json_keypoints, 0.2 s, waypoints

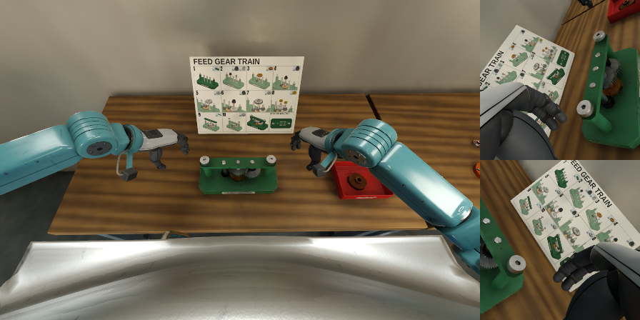R 381 -190 204, -1 0 -100, 94 34 -1, 60, tips 15 9 124, 24 84 125, 6 84 126. L 381 190 204, 0 0 -100, -71 71 0, 60, tips 15 -9 124, 24 -84 126, 6 -84 125. Base. Camera 86 -1 697, 50 -1 -87, -1 -100 0
{"right": {"points": [382.0, -189.7, 324.0, 343.4, -203.5, 204.3, 418.8, -176.6, 203.7], "thumb": [14.6, 8.9, 124.1], "index": [24.1, 84.2, 125.3], "middle": [6.5, 83.9, 125.6]}, "left": {"points": [380.7, 189.5, 323.6, 352.9, 218.1, 203.5, 409.5, 161.3, 203.6], "thumb": [15.5, -9.0, 124.4], "index": [23.7, -84.0, 125.6], "middle": [6.3, -84.4, 125.2]}, "base": [0.0, 0.0, 0.000]}

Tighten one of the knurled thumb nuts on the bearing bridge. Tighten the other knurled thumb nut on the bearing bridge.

{"done": true}
